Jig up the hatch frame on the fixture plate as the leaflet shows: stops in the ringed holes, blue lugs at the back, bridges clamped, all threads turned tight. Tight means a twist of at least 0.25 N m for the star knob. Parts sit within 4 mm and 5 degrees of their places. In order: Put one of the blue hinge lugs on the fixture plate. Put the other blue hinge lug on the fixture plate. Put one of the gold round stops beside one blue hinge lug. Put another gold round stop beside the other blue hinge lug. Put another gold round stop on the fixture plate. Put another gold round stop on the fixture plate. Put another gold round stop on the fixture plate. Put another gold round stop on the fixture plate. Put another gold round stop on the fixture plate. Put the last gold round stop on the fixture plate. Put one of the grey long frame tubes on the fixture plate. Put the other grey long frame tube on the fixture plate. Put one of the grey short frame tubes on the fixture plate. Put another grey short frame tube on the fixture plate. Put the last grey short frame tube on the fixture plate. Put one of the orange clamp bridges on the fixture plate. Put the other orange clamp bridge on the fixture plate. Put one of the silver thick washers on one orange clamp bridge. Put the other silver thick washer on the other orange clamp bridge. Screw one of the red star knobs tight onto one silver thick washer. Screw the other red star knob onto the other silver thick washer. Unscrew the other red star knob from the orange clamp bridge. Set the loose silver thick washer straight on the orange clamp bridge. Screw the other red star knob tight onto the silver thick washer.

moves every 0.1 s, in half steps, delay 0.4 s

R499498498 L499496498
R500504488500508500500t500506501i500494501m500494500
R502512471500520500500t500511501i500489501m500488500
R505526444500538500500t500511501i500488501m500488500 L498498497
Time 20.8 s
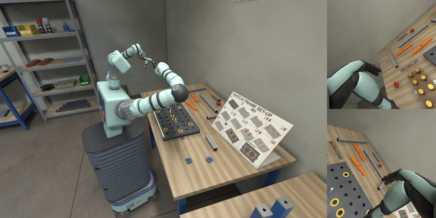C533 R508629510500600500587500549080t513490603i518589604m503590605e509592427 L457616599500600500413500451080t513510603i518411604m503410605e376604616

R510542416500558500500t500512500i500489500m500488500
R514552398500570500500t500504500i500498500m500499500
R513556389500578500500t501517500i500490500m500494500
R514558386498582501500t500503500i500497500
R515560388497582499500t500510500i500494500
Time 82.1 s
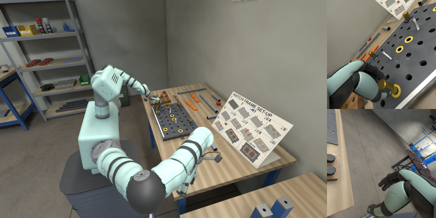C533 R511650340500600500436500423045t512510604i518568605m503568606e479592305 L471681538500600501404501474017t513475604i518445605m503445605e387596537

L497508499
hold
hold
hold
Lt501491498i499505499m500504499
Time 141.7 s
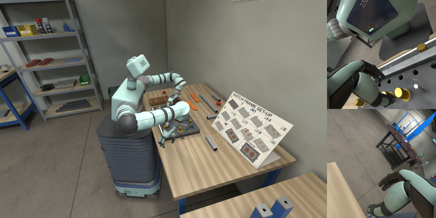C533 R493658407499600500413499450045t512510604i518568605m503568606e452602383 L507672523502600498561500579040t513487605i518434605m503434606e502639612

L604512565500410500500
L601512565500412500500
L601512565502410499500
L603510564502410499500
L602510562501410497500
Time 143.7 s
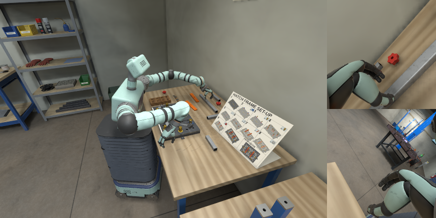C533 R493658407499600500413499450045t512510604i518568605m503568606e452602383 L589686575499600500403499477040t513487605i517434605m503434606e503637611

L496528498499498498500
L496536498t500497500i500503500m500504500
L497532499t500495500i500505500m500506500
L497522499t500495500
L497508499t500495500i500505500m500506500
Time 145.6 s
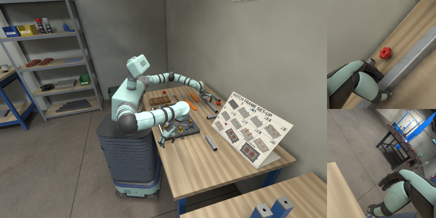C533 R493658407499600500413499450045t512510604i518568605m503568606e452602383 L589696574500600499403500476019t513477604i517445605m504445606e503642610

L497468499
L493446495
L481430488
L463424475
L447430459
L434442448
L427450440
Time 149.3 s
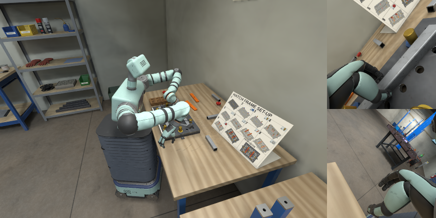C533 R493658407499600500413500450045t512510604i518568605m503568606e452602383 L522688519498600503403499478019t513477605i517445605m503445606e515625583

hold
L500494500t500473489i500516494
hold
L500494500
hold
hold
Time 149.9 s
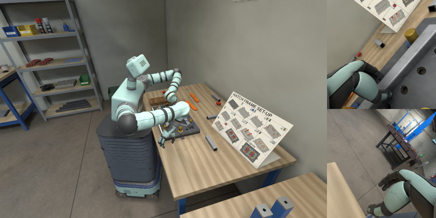C533 R493658407499600500413500450045t512510604i518568605m503568606e452602383 L523688519498600503403499477019t513477605i517446605m503446606e515625584

R511502507500486500500t500503500i500497500m500497500 L498498501t500479493i500512496m500508496
R529508516500466500500t500504500m500498499 Lt500493498i500504499m500503499
R553516525500440500500t500502500i500498500 Lt500501500i500499500m500499500
R574522534499416498500t500505500i500497500m500498500 L498494501t500501500i500499500m500499500
R584526540501404497500t501500500i500499500m500499500 L498484501t500501500i500498500m500498500
R588526542502398499500t500499500 L498470504i500499500m500499500
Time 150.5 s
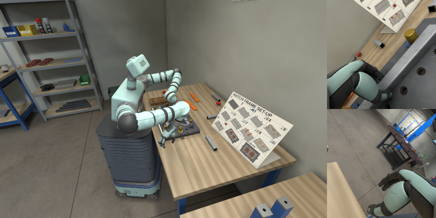C533 R495659408499600500418499443043t512511605i518567605m503567606e455601385 L523688519499600503403499477019t513478605i517446605m503446606e515626583

R590526541501396497500t500498500i500501500 L498450505t500502500i500496500m500496500
R590528541502396496500m500501500 L500434512t500507499i500491500m500490499
R590528541502396496500 L507428533t500510499i500488500m500488499
R593528542501396497500 L515432556t500508500i500492500
R593528542501396497500 L522438579t500504500
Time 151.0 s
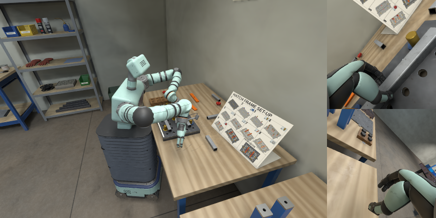C533 R517666417498600500487499401039t513514605i518565605m503565605e470600393 L523684519499600503403499478024t513481605i517444605m503444606e514620584

R593528542502394496500 L526444595497498499500
R590528541502394496500 L525446601
R588528538502398496500 L521444603e428506591
R578528532503410498500 L514444602e421500579
R565528525502426496500 L506446600500498500500e412492573
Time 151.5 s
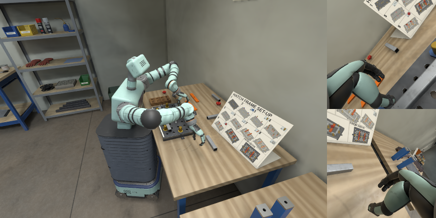C533 R543675429498600499576501435040t513513605i518566605m503566605e476607394 L527666534499600502403499478045t513490604i517433605m503432605e503612605

R541524516504454495500 L488444596
R519514505502478496500 L470442593500498500500
R504504500 L454442590
L444442584500498500500
R497498499 L438442581
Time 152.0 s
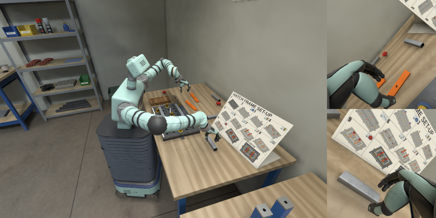C533 R564684438498600499599502512040t513513605i518566605m503566605e483617396 L531651562499600501403499476045t513490604i517433605m503431605e478611628

L439444578500498500500
L446458567500498500500
L455472555
L473488534
L487500514
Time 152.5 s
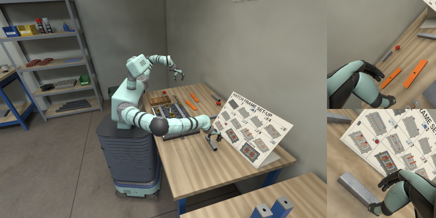C533 R565686439500600500598500517040t513513605i518566605m503566605e483618396 L518636586500600500403500475045t513490604i517433605m503431605e444608637

L495502503
hold
hold
hold
hold
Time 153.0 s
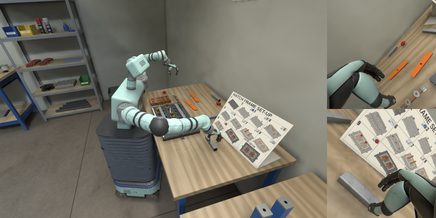C533 R565686439500600500599500517040t513513605i518566605m503566605e483618396 L510632596500600500403500475045t513490604i517433605m503431605e432610636

R497506499
R499516498502498499500
R498530497
R498538497t500503500i500497500m500498500
R497532499t500505500i500495500m500495500
R498520501t500505500i500495500
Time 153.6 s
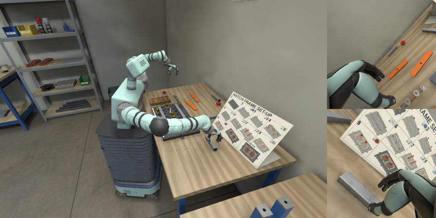C533 R565687439500600500598500517040t513513605i518566605m503566605e483619396 L510632596500600500403500475045t513490604i517433605m503431605e432610636

R497510499500498500500t500505500i500495500m500495500
Rt500504500i500495500m500495500
Rt500504500i500495500m500495500
Rt500504500i500495500m500495500
Rt500505500i500495500m500495500
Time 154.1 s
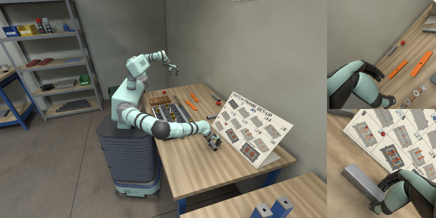C533 R566696438500600501598500518031t513517605i518561605m503562605e485623396 L510632596500600500403500475045t513490604i517433605m503431605e432610636

Rt500501500i500499500m501500500
Rt501514496i500491497m500496498
Rt503527489i499483493m500492496
Rt504536483i499477490m500488495
Rt504534483
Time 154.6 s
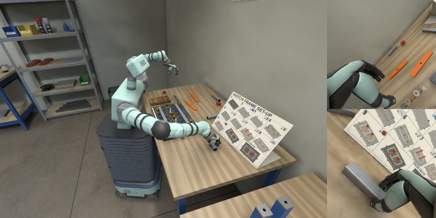C533 R566696438500600500598500519021t513522605i518555605m503556605e485623396 L510632596500600500403500475045t513490604i517433605m503431605e432610636

R498494501t504534483i499476489m501487495
R498484501
R497468499
R497444499
R496426500500502500500
R486422508500508500500
R471428518500518500500
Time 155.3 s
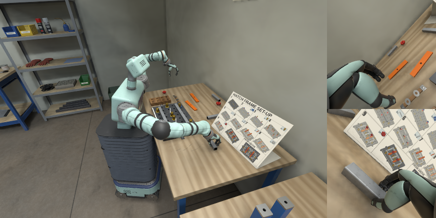C533 R566693438500600501598500519019t513524604i518555605m504556605e484622396 L510632596500600500403500475045t513490604i517433605m503431605e432610636

R448446534500536500500
R430462547500552500500e498456517
R419474555500560500500e510456529
R410482560499566503500
R408488561499568503500
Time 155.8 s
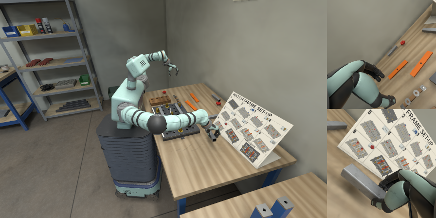C533 R559676442500600500600500504019t513524604i518555605m504556605e480612395 L510632596500600500403500475045t513490604i517433605m503431605e432610637

R408494561500566500500
R407498559500566500500
R409498558499568503500
R407500559499568503500
R407502559499566503500
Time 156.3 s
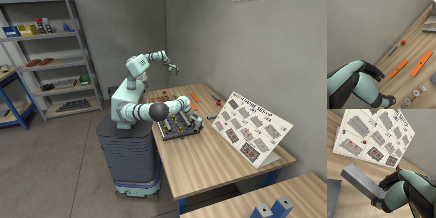C533 R536672458501600500584499446019t513524604i518554605m504556605e486601407 L510632596500600500403500474045t513490604i517433605m503431605e432610637

R419508552499558503500
R436512541499546503500
R458514524500528500500
R480512509500514500500t505534483
R492506502501506502500
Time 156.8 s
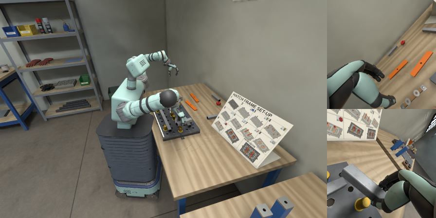C533 R512673474500600499538499407019t513524604i518554605m504556605e496599429 L510632596500600500403500474045t513490604i517433605m503431605e432610636

R496500500
hold
hold
R498506497502502499500
R500516496502504499500
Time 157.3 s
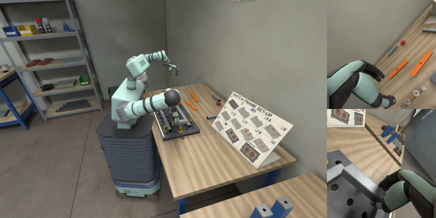C533 R507676477499600499524499403019t513524604i518555605m504556605e499603434 L510632596500600500403500475045t513490604i517433605m503431605e432610636

R500518496
R498518497
R501510497
R502502499501500497500
R499508498503500489500
R495516498505500481500
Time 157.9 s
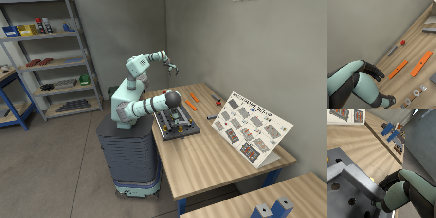C533 R507680477499600500523500403019t513524604i518555605m504556605e501606434 L510632596500600500403500475045t513490604i517433605m503431605e432610637

R494518497505500484500
R494518497502500492500
R495516498
R497512499
hold
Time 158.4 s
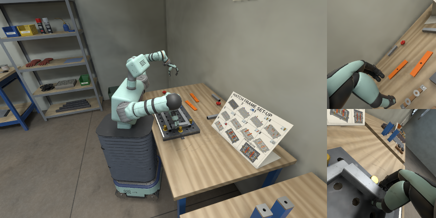C533 R507685477509600502523500403019t513524604i518555605m504556605e502609434 L510632596500600500403500475045t513490604i517433605m503431605e432610637

R496498498501500497500t506534483
hold
hold
R499500498500500500500t504527489i498481493m500490497
Rt501510497i499494498m500497499
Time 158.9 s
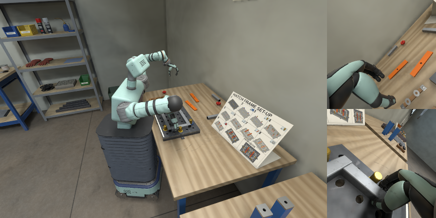C533 R507688477510599503523500403019t513524604i518554605m504555605e503611435 L510632596500600500403500475045t513490604i517433605m503431605e432610637

Rt500499500i501500500m500501500
Rt500499500i501501500m500501500
Rt500499500i501502500m500502500
R499496498t500498500i500502500m500502500
R497484499t500494500i500506500m500506500
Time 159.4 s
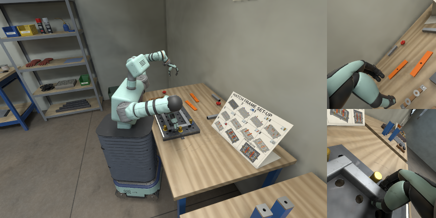C533 R507688477511599503523500403021t513522604i518556605m504556605e503611435 L510632596500600500403500475045t513490604i517433605m503431605e432610637

R497470499t500495500i500504500m500504500
R497450499t500493500i500508500m500508500
R500434496i499505500m500505500
R509436488500502500500m500503500e479464480
R520450475499504503500
R542476453499508503500
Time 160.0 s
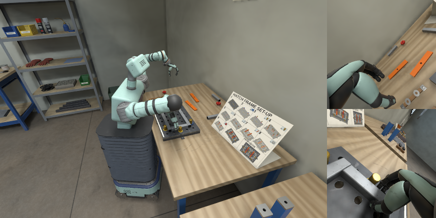C533 R507684477511599503523500403032t513516604i518561605m504562605e501607434 L510632596500600500403500475045t513490604i517433605m503431605e432610636

R560502436499512503500
R571518426499514503500
R577526420498514504500
R576526418498514504500t499500500
R576526418499514503500
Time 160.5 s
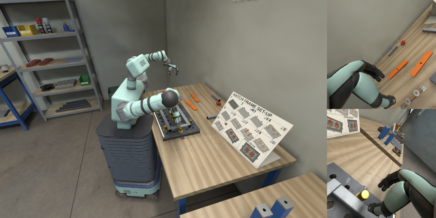C533 R514673469509600502518501402040t513513604i518566605m504566605e495601424 L510632596500600500403500475045t513490604i517433605m503431605e432610637

R572526420499514503500
R566524426499512503500
R551518444500508500500
R532510463499506498500
R513504483
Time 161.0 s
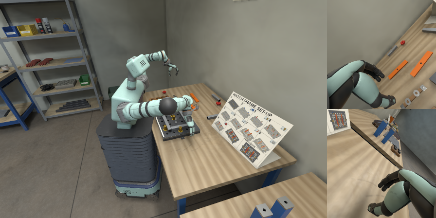C533 R535680448504600501504500400041t513512604i517566605m504566605e494606416 L510632596500600500403500475045t513490604i517433605m503431605e432610636

R502500496
hold
hold
B500501501
B501507509
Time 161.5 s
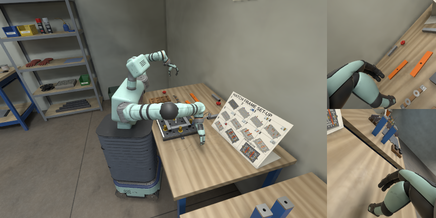C533 R546684437503600500498500400041t512512604i517566605m504566605e495610415 L510632596500600500403500475045t513490604i517433605m503431605e432610636

B501519525
R498496505 B501532541
L497504520497500499500 B502543553
B502549561
B502551565
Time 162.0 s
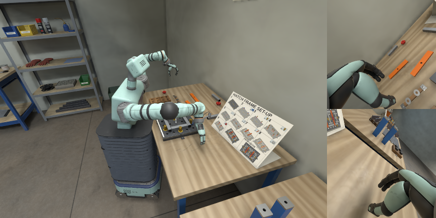C533 R548684441503600501500501400041t512512604i517566605m504566605e499610422 L508632599500600500404500472045t513490604i517433605m503431605e428610641

B501549562
B501543554
L496492489 B501533542
B501520526
B501508510
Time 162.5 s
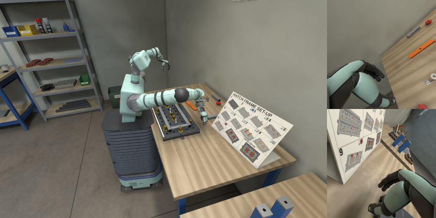C533 R561684499503600500522500402041t512512604i517566605m504566605e518609469 L488633645500600499412500452045t513490604i517433605m503431605e399610667

hold
hold
hold
hold
hold
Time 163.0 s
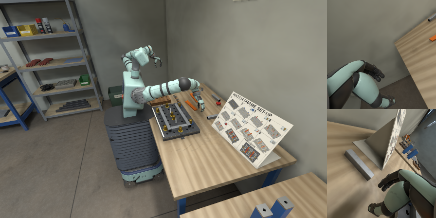C533 R562684527503600501533500405041t512512604i517566605m504566605e522610488 L474632664500600499418500443045t513490604i517433605m503431605e388610675

hold
hold
R514498488500502500500
R531496482500504500500
R553496472499508503500
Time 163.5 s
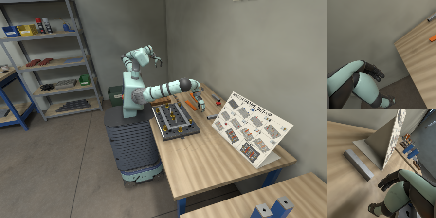C533 R562683527503600501532500405041t512512604i517566605m504566605e522610488 L474632664500600499418500443045t513490604i517433605m503431605e387610675

R571496462499510503500
R573502463499510503500
R562508467499508503500
R537510479500504500500
R513508490501502497500
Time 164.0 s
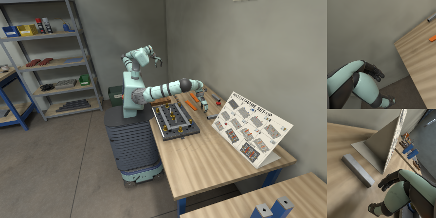C533 R572683522501600500528500404041t512512604i517566605m504566605e523612490 L474632664500600499418500443045t513490604i517433605m503431605e387610675

R502502496
hold
hold
hold
R496508498
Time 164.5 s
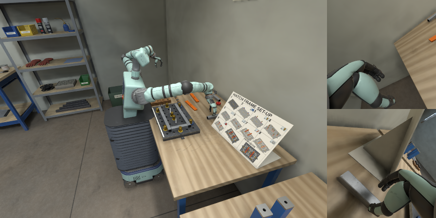C533 R583686517500600500523500403041t512512604i517566605m504566605e525617493 L474632664500600499418500443045t513490604i517433605m503431605e387610675

R495518498
R495530498498502501500
R496538498t500503500i500497500m500498500
R496534498t500505500i500495500m500495500
R497522499t500505500i500495500
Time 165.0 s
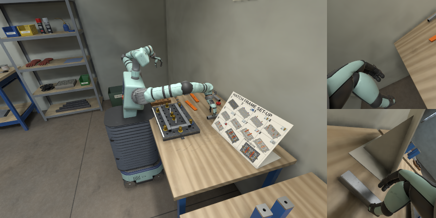C533 R583688517500600500523500403041t512512604i518566605m504566605e525618492 L474632664500600499418500443045t513490604i517433605m503431605e387610675

R498510497t500505500i500495500m500496500
R498500497t500504500i500495500m500496500
Rt500504500i500495500m500496500
Rt500504500i500495500m500496500
Rt500504500i500499500m500496500
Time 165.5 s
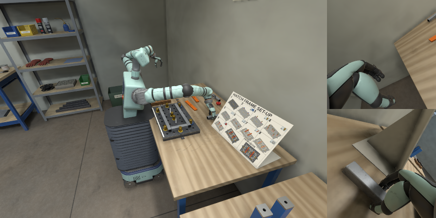C533 R582696516499600499522500402031t512517604i517560605m504561605e526623494 L474632664500600499418500443045t513490604i517433605m503431605e387610675

Rt500504500m500496500
Rt501506499i500495499m500499500
Rt502519494i500485496m500494498
Rt504531486i499477491m500490495
Rt504535483i499476489m500488494
R499494498t504535483i499475489m500487495
R499484498
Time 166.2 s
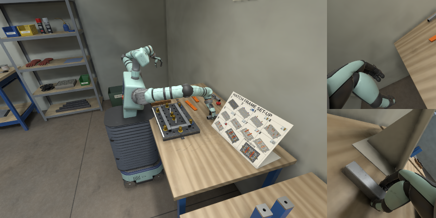C533 R582696516500600500522500402022t513522605i518556606m504557606e526623494 L474632664500600499418500443045t513490604i517433605m503431605e387610675

R497468499
R496444498
R496424498
R487420498500512500500
R476430498500526500500
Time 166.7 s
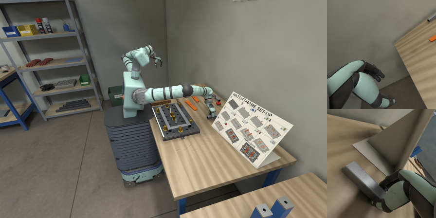C533 R583695516500600500522500402019t513524604i518554605m503556605e525621493 L475632664500600499418500443045t513490604i517433605m503431605e387610675

R460448495500546500500
R448464493500566500500
R439474493500576500500
R433478492500580500500
R433478492500582500500e497504474
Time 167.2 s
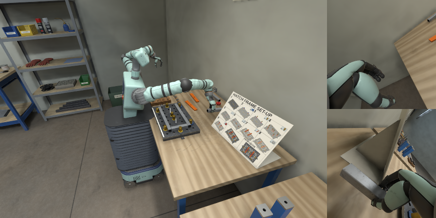C533 R579677516500600500508500400019t512523604i519554605m504556605e523610493 L474632664500600499418500443045t513490604i517433605m503431605e387610675

R432480493500582500500
R431482491499582503500
R432482490499582503500
R432484493499584503500
R432488493501584502500
